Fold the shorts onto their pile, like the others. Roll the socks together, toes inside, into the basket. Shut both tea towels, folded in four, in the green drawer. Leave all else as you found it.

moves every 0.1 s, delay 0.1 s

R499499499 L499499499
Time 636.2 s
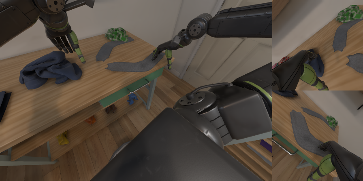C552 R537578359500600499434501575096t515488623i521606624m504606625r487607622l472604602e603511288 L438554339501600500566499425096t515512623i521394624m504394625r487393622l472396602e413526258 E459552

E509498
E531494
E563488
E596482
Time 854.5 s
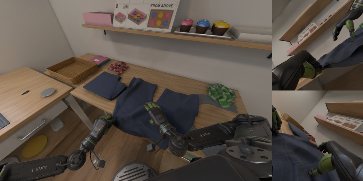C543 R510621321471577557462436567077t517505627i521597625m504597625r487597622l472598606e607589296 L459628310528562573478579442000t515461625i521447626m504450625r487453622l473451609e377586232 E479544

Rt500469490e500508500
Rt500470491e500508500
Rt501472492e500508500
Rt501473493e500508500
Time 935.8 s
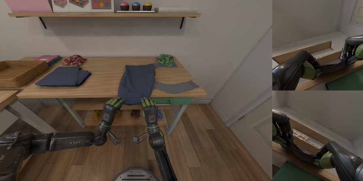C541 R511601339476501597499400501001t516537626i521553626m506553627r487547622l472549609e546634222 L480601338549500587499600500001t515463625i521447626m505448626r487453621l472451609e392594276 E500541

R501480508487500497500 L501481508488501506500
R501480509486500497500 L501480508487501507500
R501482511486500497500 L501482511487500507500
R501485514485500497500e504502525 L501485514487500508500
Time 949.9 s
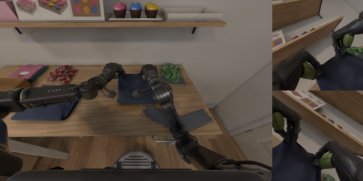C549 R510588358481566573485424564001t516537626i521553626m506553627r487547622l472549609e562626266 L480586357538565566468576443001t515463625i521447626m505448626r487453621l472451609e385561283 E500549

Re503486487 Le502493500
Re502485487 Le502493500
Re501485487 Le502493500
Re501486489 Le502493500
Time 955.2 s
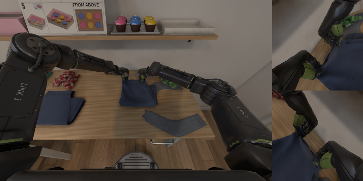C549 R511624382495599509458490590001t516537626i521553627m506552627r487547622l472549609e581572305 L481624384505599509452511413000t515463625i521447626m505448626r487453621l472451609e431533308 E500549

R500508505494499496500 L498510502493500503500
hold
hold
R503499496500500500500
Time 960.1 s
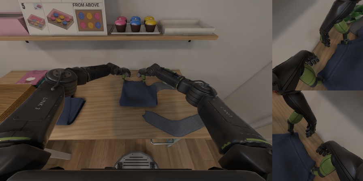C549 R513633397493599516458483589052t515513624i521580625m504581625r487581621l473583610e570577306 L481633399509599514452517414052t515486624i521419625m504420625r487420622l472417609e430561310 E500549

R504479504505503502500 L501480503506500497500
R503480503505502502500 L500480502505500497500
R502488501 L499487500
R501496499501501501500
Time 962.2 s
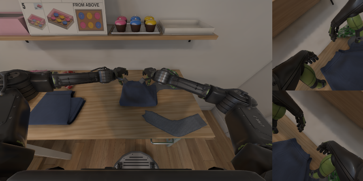C549 R520612371491594532473466590073t515502624i521590625m504591625r487591621l473591608e597576296 L479612372511594532467534412073t515497624i521410625m504409625r487409622l472407608e402555299 E500549

R510501457503507501500e516510484 L500502455503492499500e491510492
R511508456503507501500e514513483 L500508454503491499500e495515495
R512509456503507501500e513514482 L500509454503490499500e500517497
R512509455503508500500e510514483 L500510453503490500500e503518500
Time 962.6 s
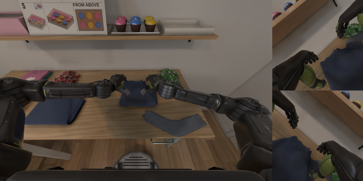C549 R524613353493592538483461590073t515502624i521590625m504591625r487591621l473591608e605579289 L478612353509592539480539410073t515497624i521410625m504409625r487409622l472407608e396558295 E500549

R512508457503508500500e508513485 L501509455503491500500e507519502
R508506471502505500500 L501507469502494500500e507514503
R503503488 L500504487
L500502498499500501500
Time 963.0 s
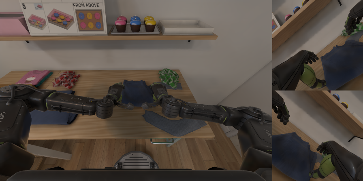C549 R528615339495590543491457590073t515502624i521590625m504591625r487591621l473591608e608585283 L478615339505590544491544411073t515497624i521410625m504409625r487409622l472407608e397566295 E500549

hold
R499500499
hold
hold
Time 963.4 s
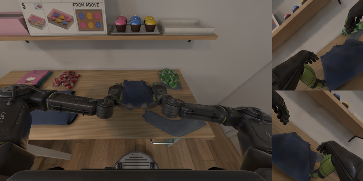C549 R528616339496590542491457590073t515502624i521590625m504591625r487591621l473591608e608585282 L478615339505590543490543410073t515497624i521410625m504409625r487409622l472407608e398566295 E500549

R499500498 L501500498
L500500499
R500500499
hold
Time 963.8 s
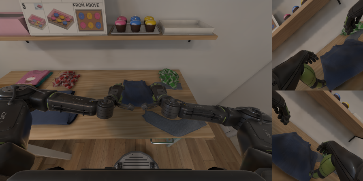C549 R528616339496591542491457590073t515502624i521590625m504591625r487591621l473591608e608585283 L478616339504590543490543410073t515497624i521410625m504409625r487409622l472407608e398566295 E500549

L500499499
R500501499499500500500t500509500i500494500m500495500r500494500l500493501 L501501499499500500500t500493500i500506500m500505500r500505500l500509501
R500505498496500500500t500510500 L502506498496500501500
R501509498493500499500t500504500i500494500m500495500r500494500 L502510498493500501500t500494500i500506500m500505500r500505500l500506501
R501511498492500499500t500503500i500495500m500495500r500496500 L502511498493501501500t500495500i500504500m500505500r500505500
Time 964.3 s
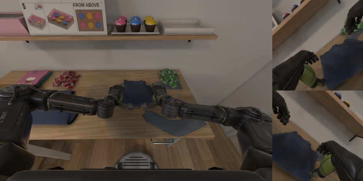C549 R528617338496592540491460591062t515509625i521586625m504587625r487586621l473585609e608585283 L478617338504592540490540409064t515492624i521414625m504413625r487413622l473415609e399566295 E500549

R501511498493500499500t500505500i500497500m500499500 L503511498493501501500i500502500m500501500
R500511497493499499500t500501500m500498500 L503511497492501500500t500488500i500506500m500503500r500503500
R500511497493499500500t500507500i500495500m500497500 L503511497492500500500t500497500i500502500m500501500
R501510498493500500500t500499500i500499500m500498500 L502512498493500501500t500502500i500500501m500502500
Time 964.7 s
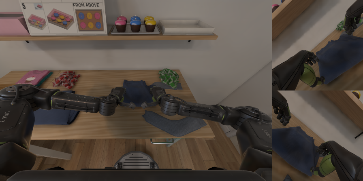C549 R528623337497596529490471595055t515513625i521582625m504584625r487582621l473584609e608585283 L479622337504596529489530405053t515486624i521419625m504416625r487417622l473416609e400567296 E500549

R501511498492500499500i500501500 L502512498493501501500i500498500e505497504
R501511498492499499500 L502511498493501501500e504496504
R501511498494499499500 L502511498494500501500
R501510499 L501511499496500500500
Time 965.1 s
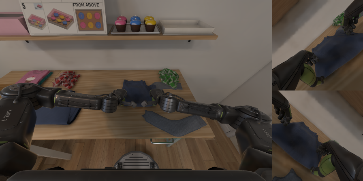C549 R529628336498598518489482598053t515513625i521581625m504582625r487582621l473584609e607585283 L480628337502598519488519403053t515487624i521419625m504418625r487418622l473416609e401566297 E500549

R500511499499500500500 L500510500
R499511499 L499510500
R499511499 L499511499
R500510500 L500511500
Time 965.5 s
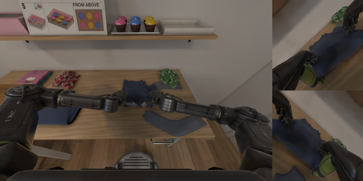C549 R529633336498599515488485598054t515512625i521581625m504582625r487582621l473584609e607587283 L481633336502599515488515402054t515487624i521419625m504418625r487418622l473416609e402569297 E500549

R500508500e499501500 L500509500
Re499499501
R500501499
hold
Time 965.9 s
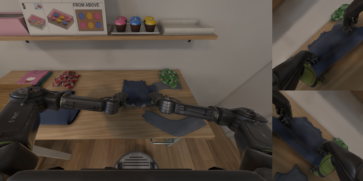C549 R529637336498599515488485598054t515512625i521581625m504582625r487582621l473584609e607588282 L481637337502599515488515402054t515487624i521419625m504418625r487418622l473416609e403571297 E500549

hold
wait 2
R500498501 L500499500
hold
hold
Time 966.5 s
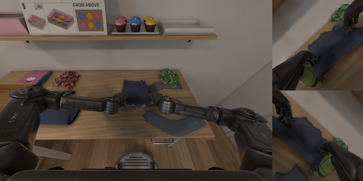C549 R529637336498599515489485598054t515512625i521581625m504582625r487582621l473584609e607588282 L481637337502599515488515402054t515487624i521419625m504418625r487418622l473416609e403571297 E500549

R500499499
L499499499
hold
R500500499 L500500499
R500503499 L500502499
R500505499 L500504500
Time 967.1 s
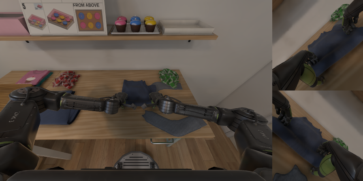C549 R529637337498599515489485598054t515512625i521581625m504581625r487582621l473584609e607588282 L481637337502599515488515402054t515487624i521419625m504418625r487418622l473416609e403571297 E500549

R500505499m501500500 L500505500
R500504500 L500505499
hold
R500502499 L499502499
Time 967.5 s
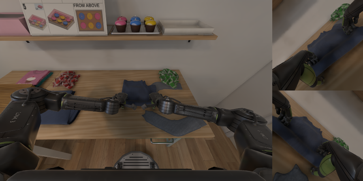C549 R529638337498599515488485598054t515513624i521581625m505581625r487582621l473584609e606588283 L481638338502599515488516402053t515487624i521419625m504418625r487418622l473416609e403572298 E500549

Rm499500500
R500501499 Lt500502501
R500501499 Li500500501
hold
Rt501499500
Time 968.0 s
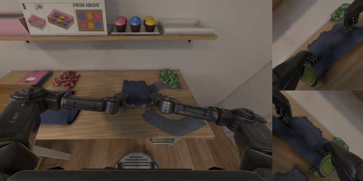C549 R529638337498599515489485598054t515513624i521581625m504581625r487582621l473584609e606588282 L480638338502599515488515402053t515487625i521418626m504418625r487418622l473416609e403572297 E500549

Lt500502500
Rt501505500i500495500m500495500r500495500l500496500 L500502499t500496500i500505499m500505500r500505500l500505500
hold
Rt500505500i500495500m500495500r500495500l500496500 Li500506500m500505500r500505500l500504500
R500500499t500504500i500495500m500495500r500495500l500496500 L499501499t500495500i500505500m500505500r500505500l500504500
Rt500504500i500495500m500495500r500495500l500496500 Li500505500m500505500r500505500l500504500
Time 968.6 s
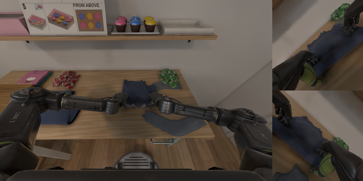C549 R529638337498599515488485598047t515515624i521577625m504577625r487577621l472580609e606588282 L481638338502599515488515402048t515485625i521423625m504423625r487423622l473421609e403572297 E500549

Rt500504500i500495500m500495500r500495500l500496500 Lt500495500i500506500m500505500r500506500l500504500
Rt500504500i500495500m500494500r500496500l500496500 Lt500495500i500505500m500505500r500506500l500505500
R500500499t500504500i500495500m500494500r500496500l500496500 Lt500495500i500506500m500505500r500506500
Rt500505500i500494500m500494500r500496500l500495500 Lt500495500i500506500m500505500r500506500l500505500
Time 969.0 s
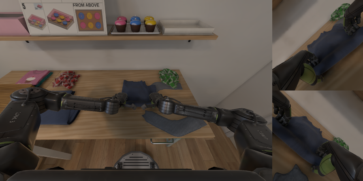C549 R529638337498599515489485598037t515520624i521572626m504572626r487571621l472574609e606588282 L480638337502599515488516402037t515480625i521428626m504428625r487429622l473426609e403572297 E500549

Rt500505500i500494500m500494500r500496500l500495500 Lt500494500i500507500m500505500r500506500l500505500
R500501498t500505500i500494500m500493500r500496500l500495500 L500502498t500494500i500507500m500505500r500506499l500505500
Rt500505500i500493500m500493499r500496500l500495500 Lt500494500i500508500m500505500r500507499l500505500
Rt500505500i500493500m500493499r500496500l500495500 Lt500493500i500509499m500506500r500506499l500505500
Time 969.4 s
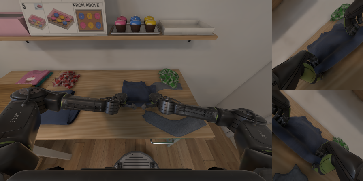C549 R529638337498599516489484598027t515524625i521567626m504566626r487566621l472568609e606589282 L480638338502599516488516402027t515475625i521433626m504433626r487435622l473433609e403572297 E500549

R500501499t500506500i500492499m500493499r500496500l500494500 L499501497t501493500i500510499m500506500r500505500l500505500
Rt500506500i500491499m500493499r500496500l500494500 Lt501492499i500505498m500506499r500505500l500505500
Rt500507499i500491499m500493499r500496500l500494500 Lt501491499m500506499r500505500l500505500
R500501498t500508499i500492499m500493499r500496500l500494500 Lt500495499m500506500r501506500l500505500
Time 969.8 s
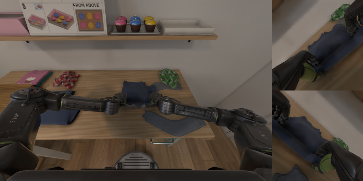C549 R529638337498599516489484598017t515529625i521561626m504560626r487561621l472561609e606589282 L480638338502599516488516402017t515470626i522438627m504438626r487441622l473439609e403572297 E500549

R500501498t499508499i499497499m500493499r500495500l500494500 L500502498m500501499r501504500l500504500
Rt499502499m500493499r500495500l501494500 Lt501483495i499510498m500505498l500502500
R500501499t500509497i499492498m501496498r500491500l501495500 Lt503470489i499516495m500508496
Rt502522492i499485495m501493496 Lt504463482i498520492m501511495
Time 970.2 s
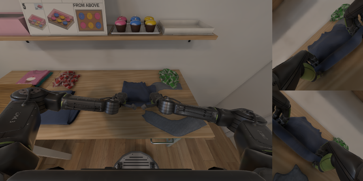C549 R529638337498599516488484598012t515531625i521558626m503556627r487555621l472553610e606589282 L481638338502599516488516402015t515468625i521438626m504440626r488445623l473444609e403572297 E500549

Rt503533486i499480492m501490494 Lt504467484
Rt503535484i499480491m501490495 L499502498r500502499
R501501499t503533485 L499502498r500505497
Lm500510496r501506497
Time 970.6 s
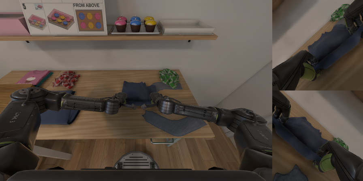C549 R529638337498599516488484598005t516535624i521555626m504554625r487550622l473550610e606589282 L480638338502599516487516402006t515461623i519440625m505441625r487445623l473444609e403572297 E500549

R500501499t503533484m500490495l500499500 L500501498i501519493
Ri500479491m500489495r501497499 Lr501504498
R501501499 L499502498l500501500
Lt504469485
R501500499
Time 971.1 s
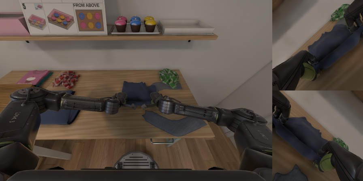C549 R529638337498599515488484598004t516536624i518555626m505554626r487549622l473549610e607588282 L480638338502599516487516402006t516461623i520440626m504441625r488446621l473445609e403572297 E500549

L500501498m500510496r500503499
R500501499i501478491 Li500520492
hold
Rm500489495 Lr501504498
Rt503534484
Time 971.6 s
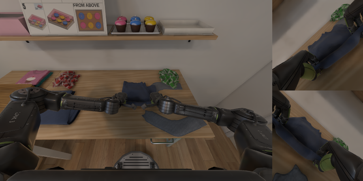C549 R529638337498599516489484598004t517536624i522555626m504554626r487549622l473549610e606588282 L480638337502599516488516402005t517461624i524440626m503441625r488446621l473445609e403572297 E500549

Lm501510496
Rm501489495 Lr500503499
R500500498
Ri497478490m501488494 Ll500501500
R500501499
Ri497478490
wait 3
L500501498
hold
hold
R500494501501500500500 L500495501501500500500
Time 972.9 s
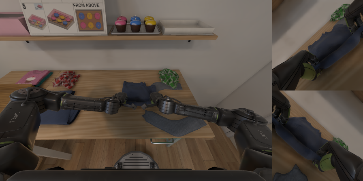C549 R529637337498599515488484598003t517536624i521555627m505554626r487549622l473549610e607588282 L480637337502599516488516402005t517461624i524440626m504441625r488446621l473446609e403572297 E500549

R500487504502500500500 L500488503
R500484506502501500500 L500484505502500500500
R500484506502501500500 L500483506502501500500
R499484507503500500500 L500484507503501500500
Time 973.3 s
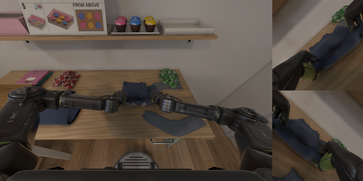C549 R529634338498598517489482598003t517536624i521555627m505554626r487549622l473549610e607587283 L480634339502598517488518402005t517461624i524440626m504442625r488447621l473446609e402570297 E500549

R499484509503500500500 L500485509503500500500
R500485510503500500500 L499485510503500499500i496520492
R500486510503500500500 L499486510503500499500e501491502
R500486510503500501500 L499487509503500500500
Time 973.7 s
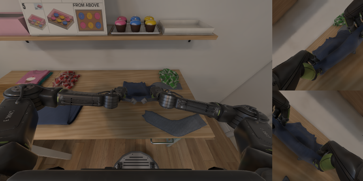C549 R529627343498598522489478597003t517537624i521555627m505554626r487548622l473549610e606585285 L480627344503598522487522403005t517461623i523440626m504442625r488447621l473446609e401566297 E500549

R500486509503500501500 L500486509503500500500m501510496
R500486509503500500500 L500486509503500499500
R499486509503500500500 L500486510503500499500
R499486509503500500500e499492505 L500486510503500500500
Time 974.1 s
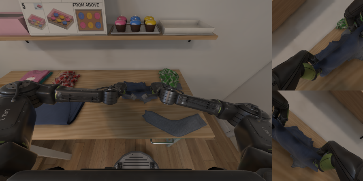C549 R529622347497597525489475596003t517537624i521555627m505554626r487548622l473549610e606583286 L480622348503597525487526404005t517461623i523440626m504442626r488447621l473446609e401564298 E500549

R500486509503500500500 L500486509503500500500
R501486509503500501500 L499486508503500500500
R500487509503500501500 L499486508503500499500
R500486509504500500500 L500486509503500499500
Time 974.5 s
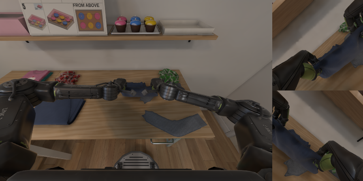C549 R529617352497596529489471595003t517537624i521555627m505554626r487548622l473549610e606581287 L480617352503596529487529405005t517461623i523440626m504442626r488447621l473446609e401562298 E500549

R499486508503500500500 L500486509503500500500
R500486509503500500500 L500486509503500500500
R500486509503500500500 L499486509503500500500
R500486509503500501500 L499486508503500499500
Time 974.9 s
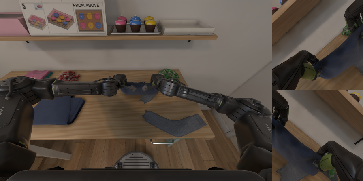C549 R529610357497594534489466593003t517537624i521555627m505554626r487548622l473549610e605579289 L480611357504594534487534407005t517460623i523440626m504442626r488447621l473446609e401560298 E500549

R500486508503500501500 L499486508503499499500e502492502
R500485507503500500500 L499485508504499500500
R500484506504500500500 L500484506504500500500
R500483506504500500500e498492504 L500483506503500499500
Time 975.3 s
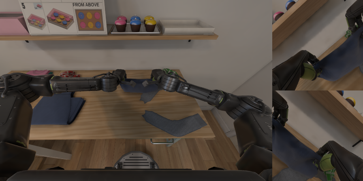C549 R529604361496592538489462592003t517537624i521555627m505554626r487548622l473549610e605577290 L480604361504592538488539409005t517460623i523440626m504442626r488447621l473446609e402557299 E500549

R499483506504500500500e499491504 L499483506503500499500
R499483506504500501500 L499482506504500500500
R500483506504500501500i498477490 L500483506504500500500
R500483505503500500500 L500483505504500499500
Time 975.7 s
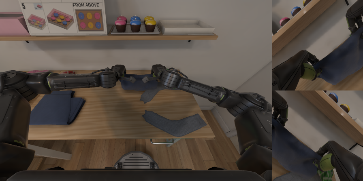C549 R529598364495590543490456589003t517537624i521555627m505554626r487548622l473549610e604574291 L480598365505590543488543411005t517460623i523440626m504442626r488447621l473446609e402554299 E500549

R500484505503500500500 L500484505503500499500
R500489503t502534484 L500489503502500500500
Lt502469485m500511495
hold
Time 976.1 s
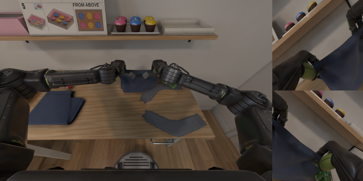C549 R529593367495589546490454588003t517537624i521555627m505554626r487548622l473549610e604573292 L480593367506589546489546412005t517460623i523440626m504442626r488447621l473446609e402553299 E500549

Lm501511495
Li497522491l500501500
hold
Ri498476489
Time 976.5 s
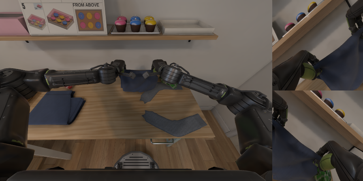C549 R529592367495589546490454588003t517537624i521556627m505554626r487548622l473549610e604573292 L480593367505589546489546412004t517460624i522439626m504442626r488447621l473446609e402553299 E500549

Lt503469484
Rm500487494 Lr500503499
Rt502534483
hold
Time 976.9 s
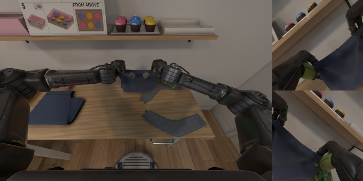C549 R529593367495589546490454588003t517537624i522555627m504554627r487548622l473549610e604573292 L480593367505589546489546412004t517460624i519439626m504442626r488448621l473447609e402553299 E500549

Rt502535483
Lr501503499
hold
hold
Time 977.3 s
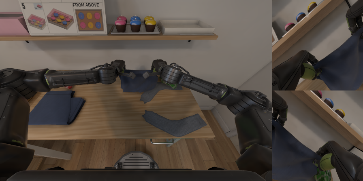C549 R529593367495589546490454588002t518537624i522555627m502553627r487548622l473549610e604573292 L480593367505589546489546412004t517460624i519439626m504442626r488448621l473447609e402553299 E500549

hold
hold
hold
hold
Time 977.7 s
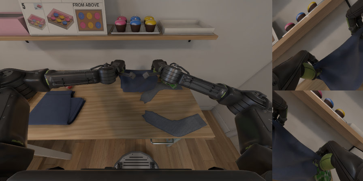C549 R529593367495589546490454588002t518537624i522555627m502553627r487548622l473549610e604573292 L480593367505589546489546412004t517460624i519439626m504442626r488449621l473447609e402553299 E500549

hold
R500497498 L500497498
R500492498501500500500 L500492498501500500500
R500487498502500501500 L499486498502500499500
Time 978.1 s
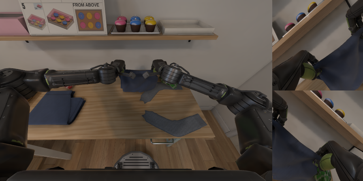C549 R529592366495589546490454588002t518537624i522555627m502553627r487548622l473549610e604573292 L480592367505589546489546412004t517460624i519439626m504442626r488449621l473447609e402553299 E500549

R500484498503500501500 L499484498502500499500
R500483497e500497501 L500484498502500500500e499491499
R500483497502500500500e501491502 L500483498502500500500
R499484498502500500500e501493502 L500483498502500500500
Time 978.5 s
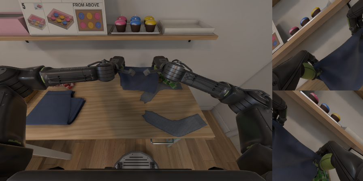C549 R529585366494587549490450586002t518537624i522555627m502553627r487548622l473549610e605570292 L480585367506587549489549414004t517460624i519439626m504442626r488449621l473447609e401550298 E500549

R500485498502500500500e499495502 L499484498502500500500
R499484497502500500500e499496502 L499483498502500499500
R500483495e502492501 L499483496502500499500
R500483493501500500500 L500483494
